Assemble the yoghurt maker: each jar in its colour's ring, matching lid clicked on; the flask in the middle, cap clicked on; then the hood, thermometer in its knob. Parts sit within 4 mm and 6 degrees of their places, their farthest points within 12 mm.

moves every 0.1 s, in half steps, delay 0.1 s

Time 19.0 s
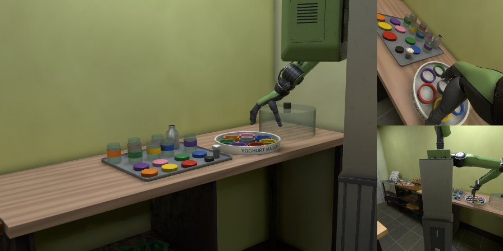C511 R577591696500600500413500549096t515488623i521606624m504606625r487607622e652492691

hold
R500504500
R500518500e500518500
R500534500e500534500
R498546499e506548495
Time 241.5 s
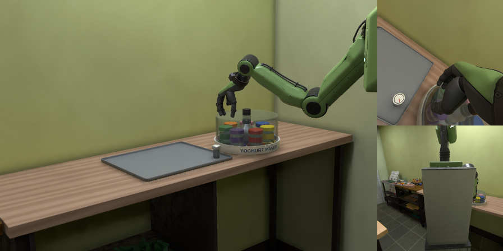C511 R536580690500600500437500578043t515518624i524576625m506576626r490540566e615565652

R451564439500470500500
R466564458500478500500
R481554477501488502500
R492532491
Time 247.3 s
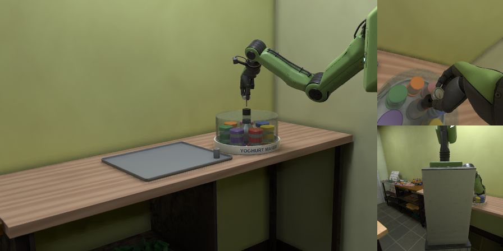C511 R560566720500600500491500600028t515525624i524568625m506568625r490542556e623553671

R499518496497500497500
R499524496
R500526497
R500524500500500500500
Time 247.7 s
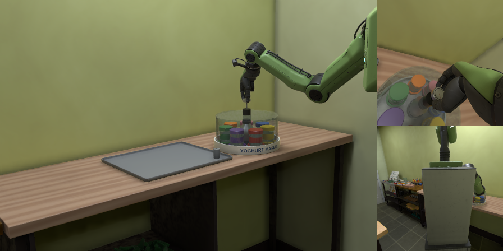C511 R560569719501600499491502600028t515525624i524568625m506568625r490542556e624554670

R500524500
R499524498
R499522498500498500500t502514497r500501500
R500514500
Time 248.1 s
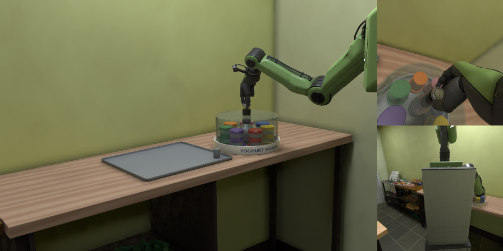C511 R560575719501600498491502600028t515525624i524568625m506568625r490542556e625556669

hold
hold
R500500500t501507498i500496499m500497499
Rt499500500i500499500m500499500
Rt500499500i500502500m500502500
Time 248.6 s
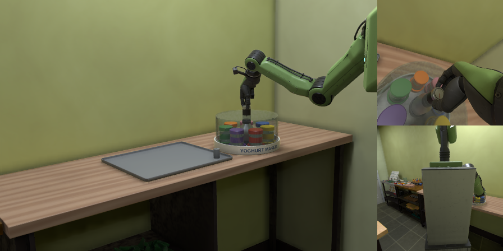C511 R560576719501600499490502600029t516524624i524568625m506568625r490543556e626556669

R500496500t500498500i500503500m500503500
R500478497501500502500t500497500i500504500m500504500
R499456496t500493500i500508500m500508500r500499502
R500436487t500485500i500515500m500515500r500498506
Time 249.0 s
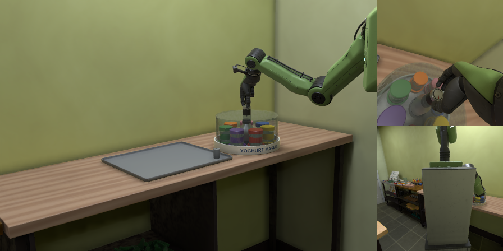C511 R560573719501600499490501600036t515521624i524572625m506572625r490543556e625556669

R501426476501498502500t500484500i500516500m500516500r500497507
R503436472501496502500r500498506
R503454475500496500500r500499504
R503476485m500502500r500500503
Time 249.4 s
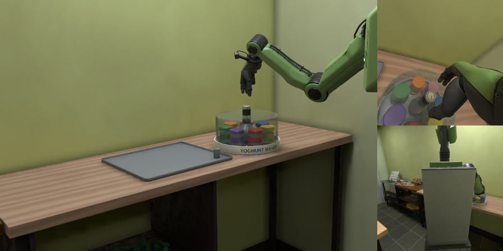C511 R560559714500600500488500599069t515505624i524589625m506588625r490540564e622552671

R501492494
hold
hold
hold
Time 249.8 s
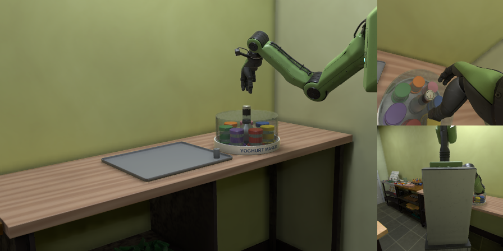C511 R560558713500600500488500599070t515504624i524589625m506589625r490540566e622552671

hold
hold
hold
hold
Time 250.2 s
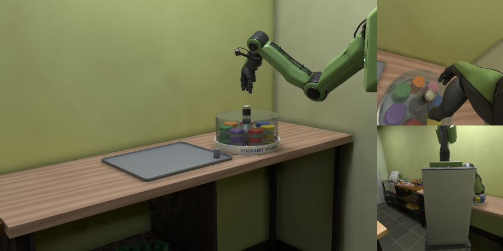C511 R560558713500600500488500599070t515504624i524589625m506589625r490540566e622552671

hold
hold
hold
hold
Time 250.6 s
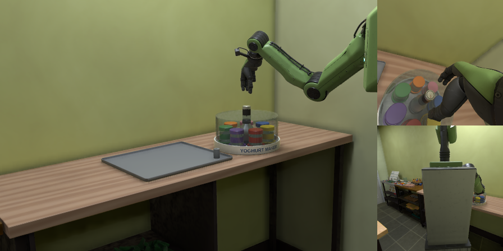C511 R560558713500600500488500599070t515504624i524589625m506589625r490540566e622552671

done
